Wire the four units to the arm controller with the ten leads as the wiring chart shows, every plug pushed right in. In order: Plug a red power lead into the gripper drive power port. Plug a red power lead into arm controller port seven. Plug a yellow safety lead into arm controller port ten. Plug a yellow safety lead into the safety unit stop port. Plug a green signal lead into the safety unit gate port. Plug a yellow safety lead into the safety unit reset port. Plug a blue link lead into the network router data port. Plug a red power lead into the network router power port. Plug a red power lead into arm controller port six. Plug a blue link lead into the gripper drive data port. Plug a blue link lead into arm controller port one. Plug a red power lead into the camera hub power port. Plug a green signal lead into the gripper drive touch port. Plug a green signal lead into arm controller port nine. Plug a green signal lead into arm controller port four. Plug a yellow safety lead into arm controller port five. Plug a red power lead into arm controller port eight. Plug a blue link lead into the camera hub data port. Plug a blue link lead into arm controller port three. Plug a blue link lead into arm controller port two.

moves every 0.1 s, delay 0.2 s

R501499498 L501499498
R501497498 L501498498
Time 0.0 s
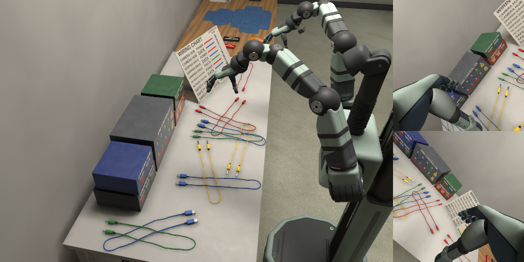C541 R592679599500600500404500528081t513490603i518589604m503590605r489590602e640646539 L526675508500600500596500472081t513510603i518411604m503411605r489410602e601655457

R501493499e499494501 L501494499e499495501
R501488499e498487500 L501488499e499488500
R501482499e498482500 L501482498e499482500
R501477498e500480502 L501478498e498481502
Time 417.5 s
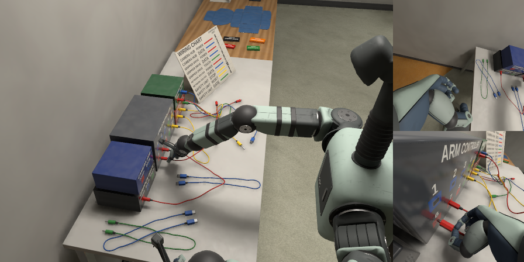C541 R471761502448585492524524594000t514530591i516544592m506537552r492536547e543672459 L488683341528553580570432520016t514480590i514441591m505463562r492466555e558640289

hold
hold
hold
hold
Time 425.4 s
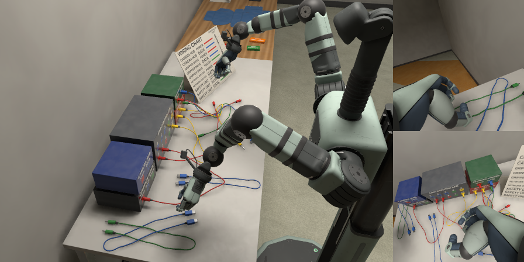C541 R528683544493552415444568547015t514520591i514559591m505536562r492534556e602613537 L485732425443582505509500600015t514480590i514441591m505463562r492466556e537644423

B506442499
B506444500
B505448500
B505451499
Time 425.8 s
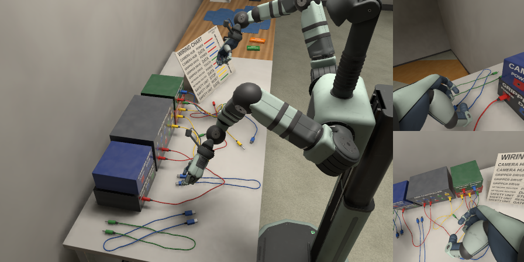C541 R531683571493552415444568547015t514520591i514559591m505536562r492534556e606613564 L488732452443582505510500600015t514480590i514441591m505463562r492466556e540644450

B505455499
B504460500
B503467500
B503473500
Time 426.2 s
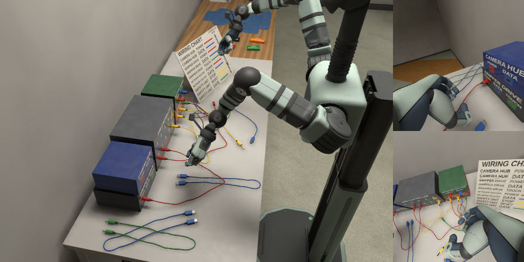C541 R534683593493552415444568547015t514520591i514559591m505536562r492534556e608613586 L491732475443582505510500600015t514480590i514441591m505463562r492466556e543644472

B502479500
B501486500
B501493500
hold
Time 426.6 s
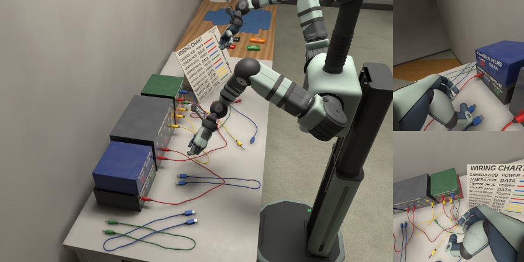C541 R535683606493552415444568547015t514520591i514559591m505536562r492534556e610613598 L492732487443582505510500600015t514480590i514441591m505463562r492466556e544644484

hold
hold
hold
hold
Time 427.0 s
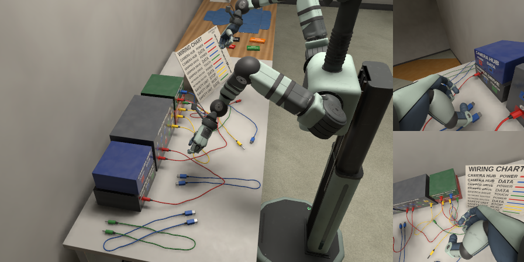C541 R535683607493553415444568547015t514520591i514559591m505536562r492534556e610613600 L492732489443582505510500600015t514480590i514441591m505463562r492466556e544644486

L501505499e501504506
L500513497
L499523495
L498532493
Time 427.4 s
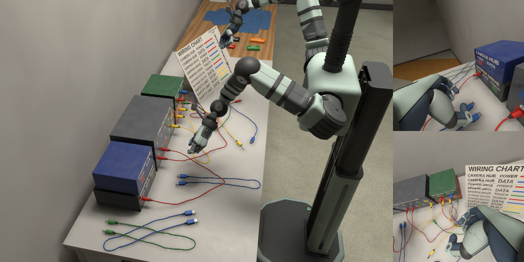C541 R535683608493552415444568547015t514520591i514559591m505536562r492534556e610613600 L492733489443582505510500600015t514480590i514441591m505463562r492466556e545644487

L498535494
L499532495
L500523497
L501514498
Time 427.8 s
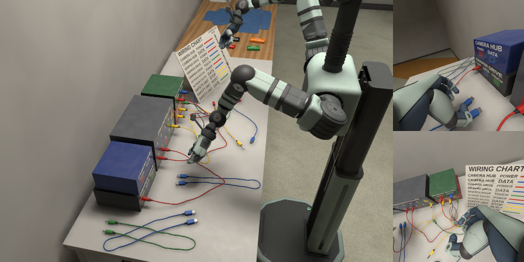C541 R535683607493552415444568547015t514520591i514559591m505536562r492534556e610613600 L491748487443582505510500600015t514480590i514441591m505463562r492466556e541657489

L502506498
hold
hold
hold
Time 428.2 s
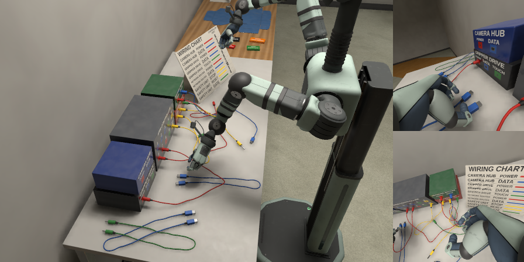C541 R535683607493552415444568547015t514520591i514559591m505536562r492534556e610613600 L491754486443582505510500600015t514480590i514441591m505463562r492466556e541660490

hold
L500499499
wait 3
L500505494500499500500i500501500
L498512488t500497499i500503499m500500499r500500499
L497518482t500499500i500501500m500500501
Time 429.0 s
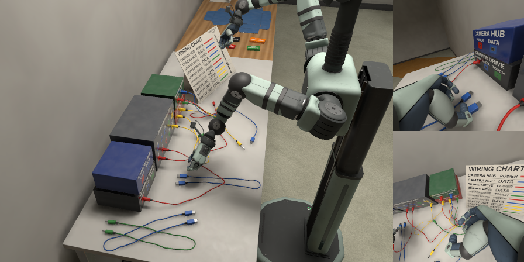C541 R535683607493552415444568547015t514520591i514559591m505536562r492534556e610613600 L491754486443582505510500600015t514480590i514441591m505463562r492466556e540661490

L497523480t500499500i500501500m500501500
L499524484t500497499i500503499m500500499r500500499
L500522491501499500500t500500501i500501500m499500500r500500501
L501518497i500499501m500500501r500500501
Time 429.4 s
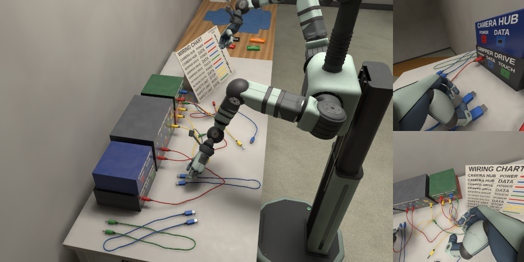C541 R535683607493552415444568547015t514520591i514559591m505536562r492534556e610613600 L489761480443582505509500600013t514479590i514443591m505463562r492466555e539666487

L502514499500500500500t500501501m500500501
L501509499
L500505499
hold
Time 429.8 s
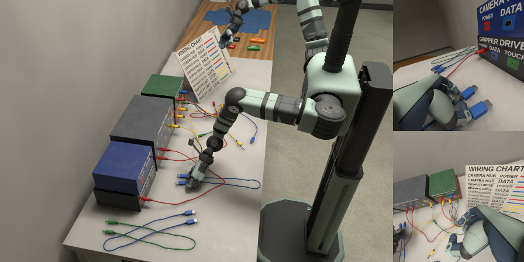C541 R535683607493552415444568547015t514520591i514559591m505536562r492534556e610613600 L489770478443582505508500600012t514478591i514443592m505464562r492466556e538675487

hold
Lt499500500
hold
hold
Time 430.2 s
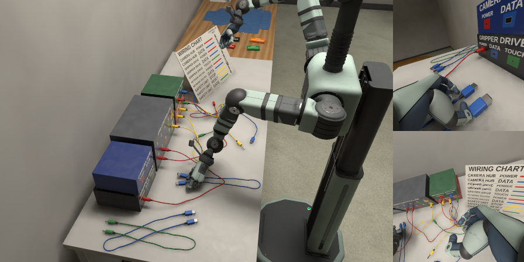C541 R536683607493552415444568547015t514520591i514559591m505536562r492534556e610613600 L489771478443582505508500600012t515478590i514443592m505464562r492466556e538675487

L500500499
Lt499499501i500502500
L501500499t500495501i501505500
L501500499t500495500i500505500
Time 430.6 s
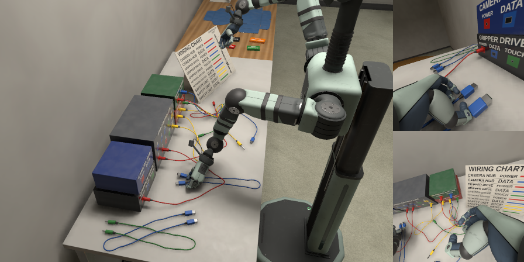C541 R535683607493552415444568547015t514520591i514559591m505536562r492534556e610613600 L489771478443582505508500600012t515478590i514443592m505464562r492466556e538675487

Li500505500
Li500505500
Lt500498500i501506500
Lt500498500i501506500
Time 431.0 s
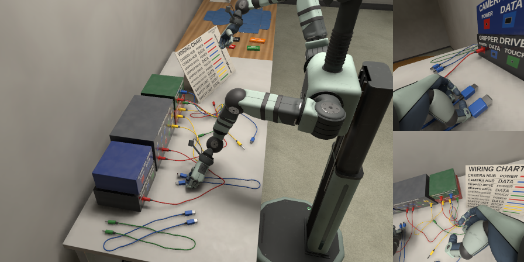C541 R535683607493552415444568547015t514520591i514559591m505536562r492534556e610613600 L489771478443582505508500600006t515474591i515448592m505464562r492466556e538675487

Lt500497500i501506499
Lt500501499i500501499
Lt500496498i500504498m500500499r500500499
Lt500496498m500500497r500500497
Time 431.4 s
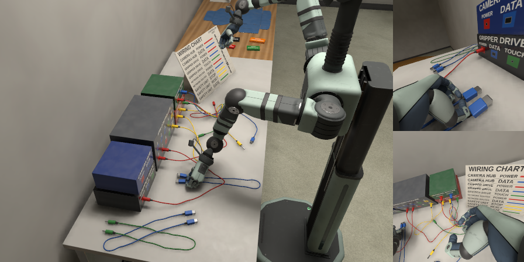C541 R535683607493552415444568547015t514520591i514559591m505536562r492534556e610613600 L489771478443582505508500600000t515472591i516455592m505464562r492466556e538675487

L501498499t500495499i501505498
L501496499m500500497
L500492499t501495498i501505497m500500497r500500498
L500488499t501494498i501506497r500500498
